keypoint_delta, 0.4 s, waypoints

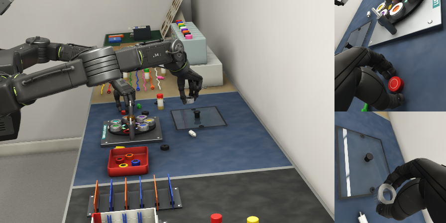R 34 490 1719, 0 100 0, 62 0 79, 29, tips 13 18 105, 21 60 105, 6 59 105, -8 36 47, -18 35 43. L -202 590 1974, 0 100 0, -68 0 73, 34, tips 12 -16 104, 20 -63 105, 5 -63 105, -8 -34 55, -18 -33 50. Base. Camera 604, -2 29 96, 100 7 0

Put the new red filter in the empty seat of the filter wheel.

R500500500509500512490500487t501520494i498489497m500491497r500500500l501499501 L500500500510500489490500511t500493500i500509500m500510500r500500500l500500500
